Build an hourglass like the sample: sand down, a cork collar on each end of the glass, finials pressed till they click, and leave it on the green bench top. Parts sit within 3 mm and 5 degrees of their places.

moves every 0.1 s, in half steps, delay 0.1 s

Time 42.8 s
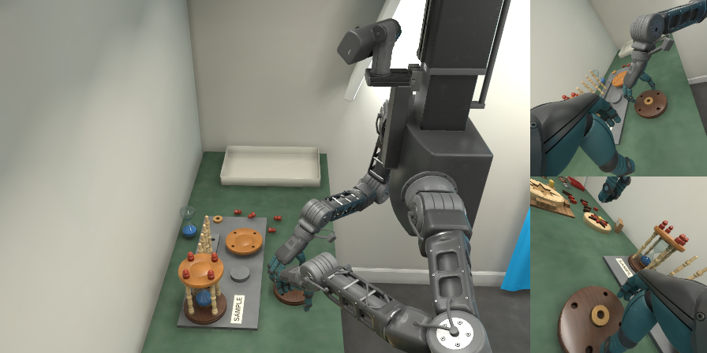C534 R516783534500600501416500446073t515503625i521590625m504593625r487593622e596753611 L520752478500600500553500415066t515493624i521413626m504412625r488412622e585685388

R422468578504486505500t500503500m500495500r500496500
R415464587504484505500t500505500i500495500m500501500
R413462591504484505500t500501500i500499500m500500501
R413464591503484502500m500499500
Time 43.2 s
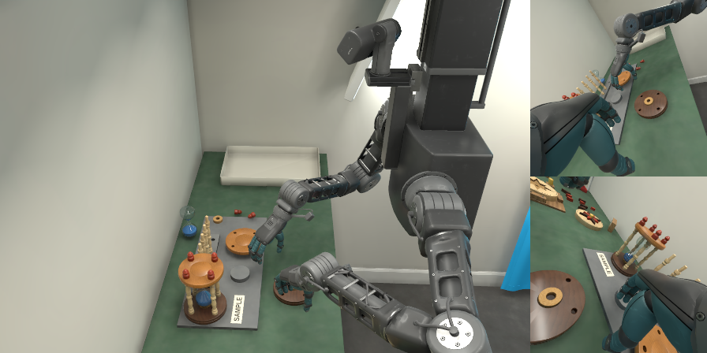C534 R497776552496600504423499437066t515507624i521587625m504590625r488589622e584747623 L520752478500600500553500415066t515493624i521413626m504412625r488412622e585685388

R413464591503484502500t500499500m500498500
R411464590504484505500
R413464591504484505500
R413464591504484505500
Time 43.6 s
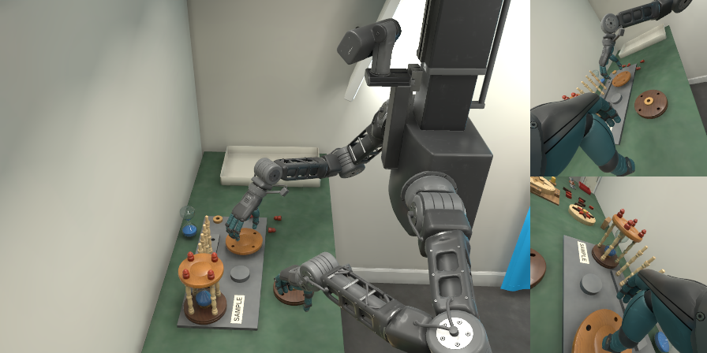C534 R478768573493600506431499427067t515506624i521588625m504588625r488589622e572738632 L520752478500600500553500415066t515493624i521413626m504412625r488412622e585685388

R407462585504482505500
R402464578504482505500
R392464561504482505500
R387464542504484505500
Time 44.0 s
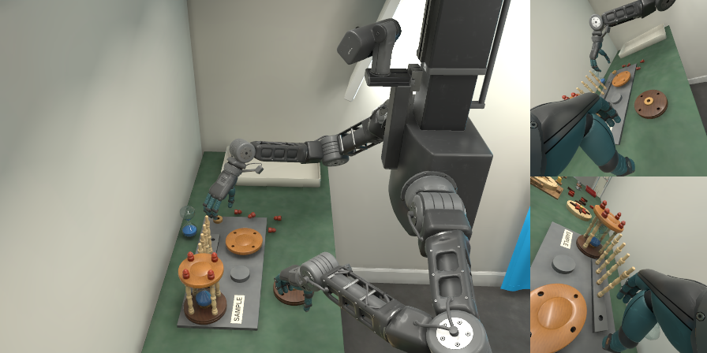C534 R456760590489599507442499419067t515506624i521588625m504588625r488589622e557728632 L520752478500600500553500415066t515493624i521413626m504412625r488412622e585685388

R387468522504486505500
R399478508505488503500
R430500502503490502500
R461516501503494502500
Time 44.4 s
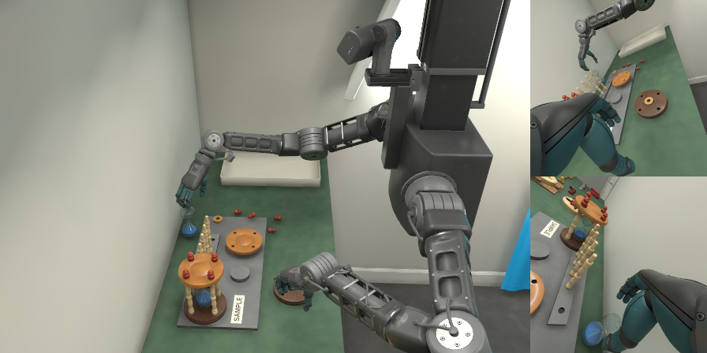C534 R434755593486599508450500413067t515506624i521588625m504588625r487589622e539715621 L520752478500600500553500415066t515493624i521413626m504412625r488412622e585685388

R483518502
R495508502
hold
hold
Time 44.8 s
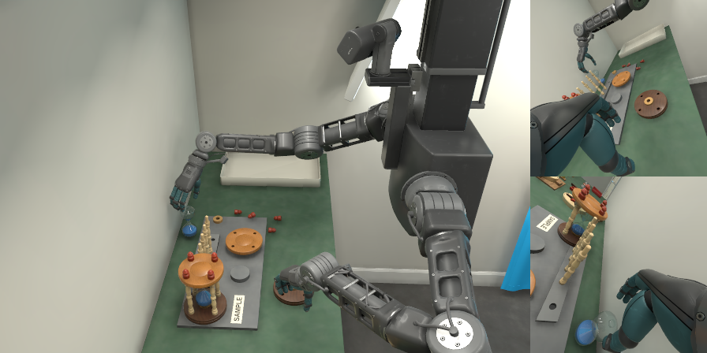C534 R432758593485599509451501413067t515506624i521588625m504588625r487589622e537713618 L520752478500600500553500415066t515493624i521413626m504412625r488412622e585685388

R502518501
R501532503
R501536503
R498532503
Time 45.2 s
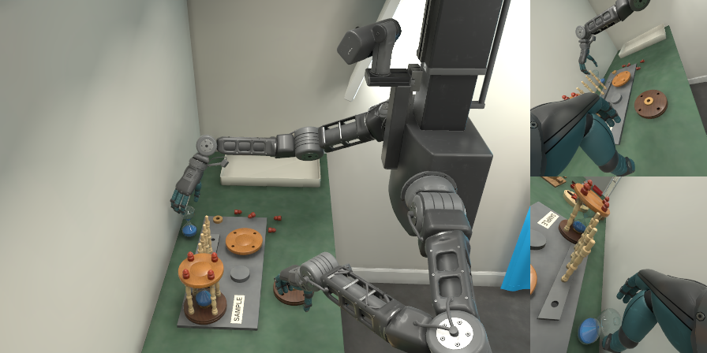C534 R432762593485598509451501413067t515506624i521588625m504588625r487589622e537714618 L520752478500600500553500415066t515493624i521413626m504412625r488412622e585685388

R496530503
R496528503t500506500i500493500m500494500r500494500
R497526501t500512500i500487500m500488500r500488500
R496522503i500487500m500488500r500488500
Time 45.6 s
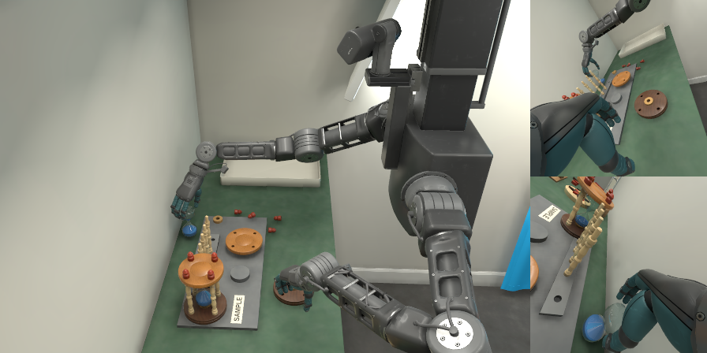C534 R432769594485599509450501413056t515511625i521581625m504583625r487583622e536714615 L520752478500600500553500415066t515493624i521413626m504412625r488412622e585685388

R497514501t500511500i500488500m500488500r500488500
Rt500499500i500499501m500500499r500494500
Rt501508499i500499500m500499499
R502504501t501518497i500495499m500497499
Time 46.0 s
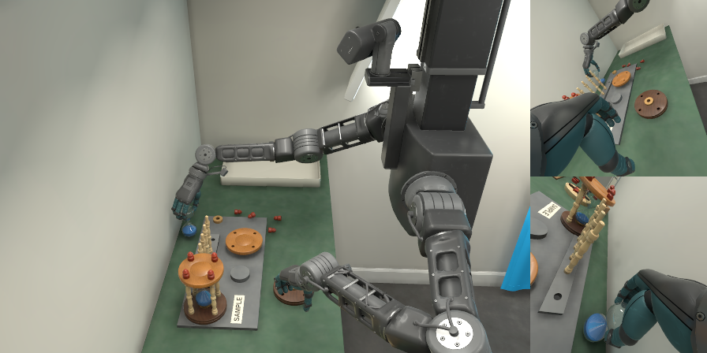C534 R431771594485598509450501413047t515514625i521575626m504578625r487573622e536714614 L520752478500600500553500415066t515493624i521413626m504412625r488412622e585685388

Rt501523496i500490498m500494499r500498499
Ri500490498r500496499
Rt501523495i500487497m500489498
Ri500487497
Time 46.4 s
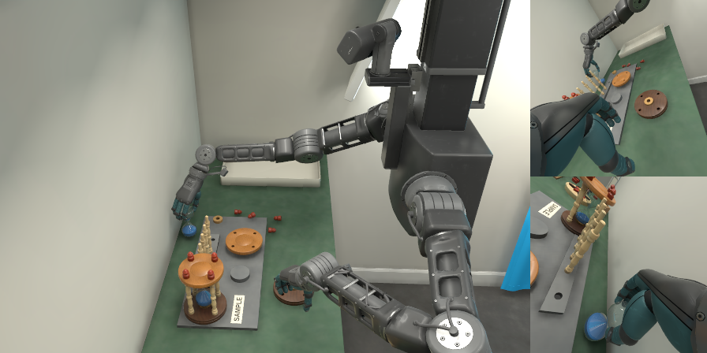C534 R431771594485598509450501413044t516518624i521574625m504578625r487573622e536714614 L520752478500600500553500415066t515493624i521413626m504412625r488412622e585685388

hold
Rr501496499
R500496500
R504476497
R512452495
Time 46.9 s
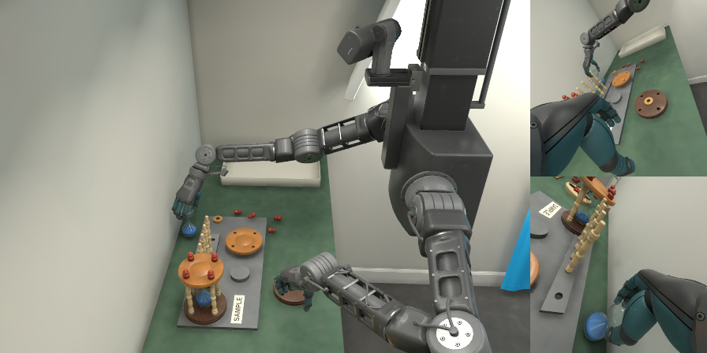C534 R432769594485598509450501413041t517518624i521572625m503577625r488572621e536714615 L520752478500600500553500415066t515493624i521413626m504412625r488412622e585685388

R536442488499502502500
R563446478t498523494i499491498m501491498
R584458469498504499500
R589466463498506499500
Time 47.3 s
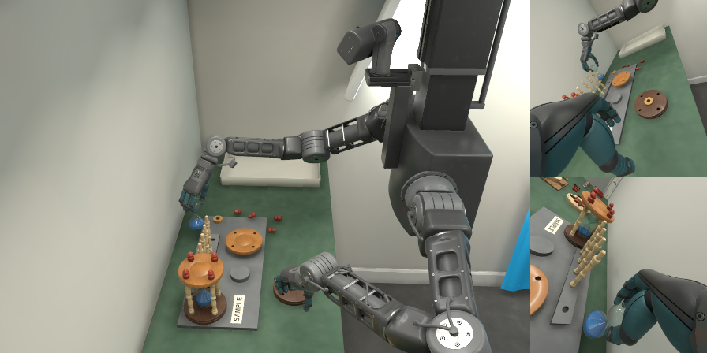C534 R444758589485598509449500414041t517518624i522571625m504577625r488573621e547722625 L520752478500600500553500415066t515493624i521413626m504412625r488412622e585685388

R592478455
R589488447500504500500
R585494438500504500500
R583498434498504499500
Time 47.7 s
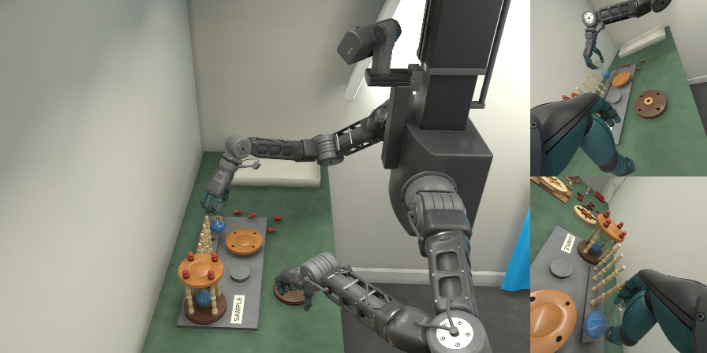C534 R464755578485598510446500416041t516518624i522571625m504577625r488573621e559730632 L520752478500600500553500415066t515493624i521413626m504412625r488412622e585685388

R579502432499504497500
R577506431501504498500
R578506429500506500500t497523495
R578506429
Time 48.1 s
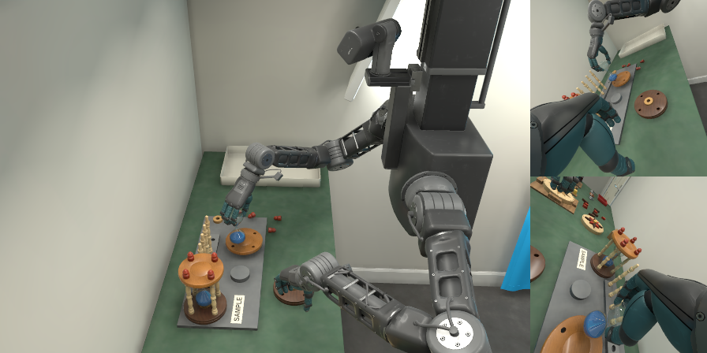C534 R479755565486598511443501418041t516518624i522571625m504577625r487573621e565734631 L520752478500600500553500415066t515493624i521413626m504412625r488412622e585685388

R577506431498504499500
R577504431498504499500
R577506431500504500500
R578506429500504500500
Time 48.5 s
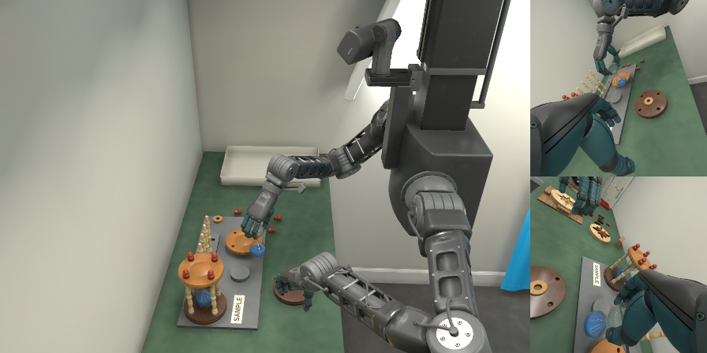C534 R498757548486598511440500420041t515517624i522571625m504577625r487573621e572741626 L520752478500600500553500415066t515493624i521413626m504412625r488412622e585685388

R578506429501504498500
R577504431500504500500
R575506432500504500500
R572508437500504500500
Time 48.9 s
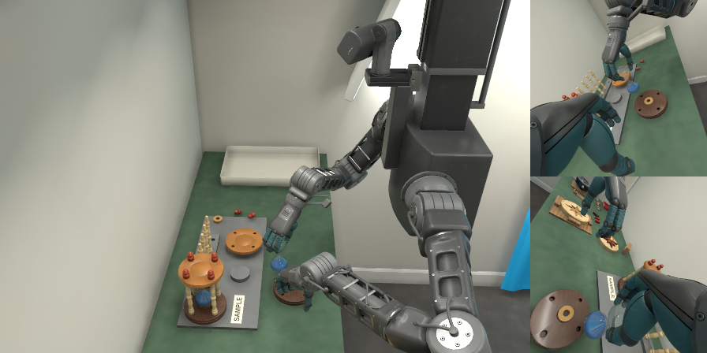C534 R515758532487598511437500422041t515517624i522571625m504577625r487573621e576747618 L520752478500600500553500415066t515493624i521413626m504412625r488412622e585685388

R551518453
R529526473
R513520489
hold
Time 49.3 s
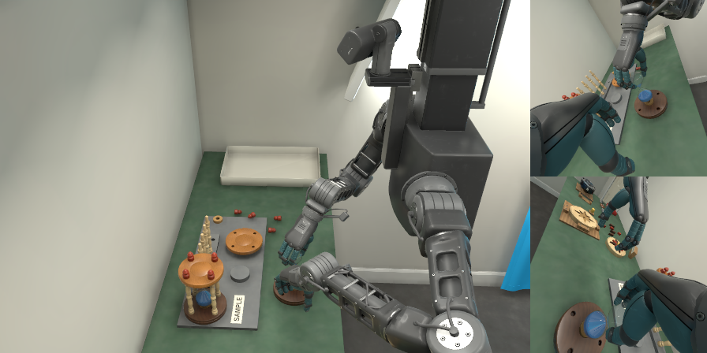C534 R523762525487598512436500423041t515517624i522571625m504577625r487573621e580749614 L520752478500600500553500415066t515493624i521413626m504412625r488412622e585685388

hold
hold
R500502500502502501500
R502504497509502505500
R504506493512500507500t500523495i498492498m501491498
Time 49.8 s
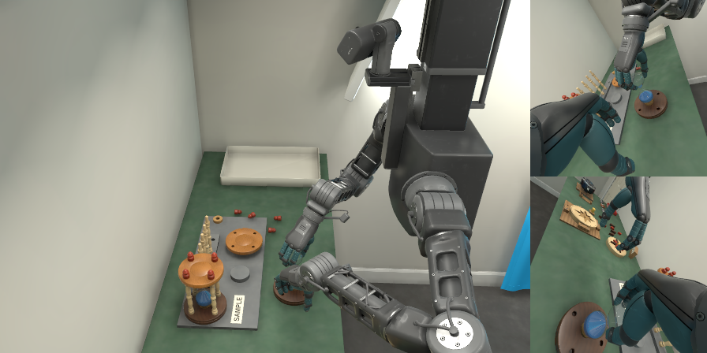C534 R524763525486598513436501423041t515517624i522571625m504577625r487573621e580749613 L520752478500600500553500415066t515493624i521413626m504412625r488412622e585685388

R501504494510500506500
R501504498
R500506500502500501500
R501508498
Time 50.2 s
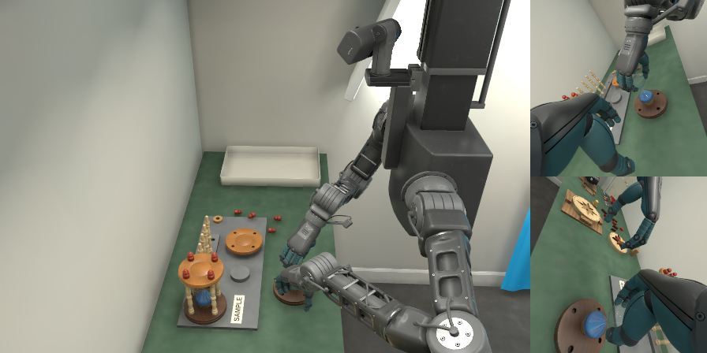C534 R524764525483597519436504423041t515517624i521571625m504577625r487573621e579749612 L520752478500600500553500415066t515493624i521413626m504412625r488412622e585685388

R501506498
R500506500
R499508502
R500508500
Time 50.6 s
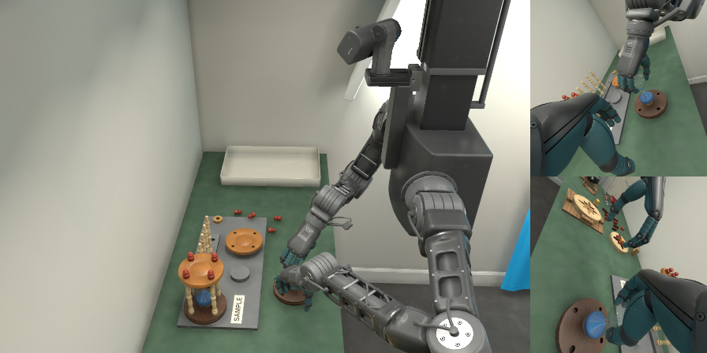C534 R524766525483597519436504423041t515517624i520571625m504577625r487573621e579749612 L520752478500600500553500415066t515493624i521413626m504412625r488412622e585685388

R500508500
R500500500
hold
hold
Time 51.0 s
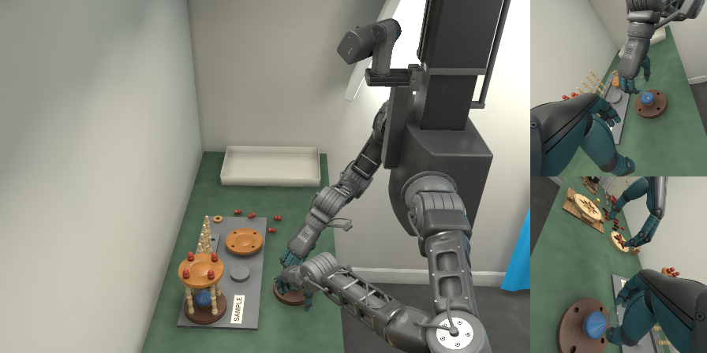C534 R524766524483597519436504423041t515517624i520571625m504577625r487573621e580750612 L520752478500600500553500415066t515493624i521413626m504412625r488412622e585685388

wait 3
Rt500522495
Rt500511498i500496499m501496499r500498500
Rt500499500i500501500m500501500r500501500
Rt500498500i500502500m500502500r500503500
Rt500496500i500504500m500504500r500505500
Rt500489500i500514500m500511500r500514500
Ri500514501r500512500
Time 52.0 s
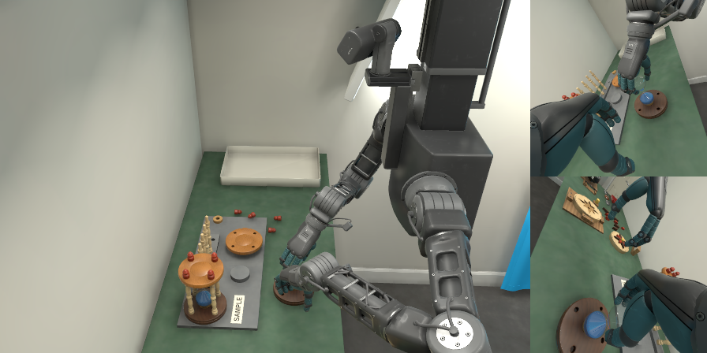C534 R524766525483597519436504423052t515512624i521577625m504582625r487580622e580750612 L520752478500600500553500415066t515493624i521413626m504412625r488412622e585685388

Rt500493500m500505500
Rt500499500i500503500
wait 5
R500498500
R501484498
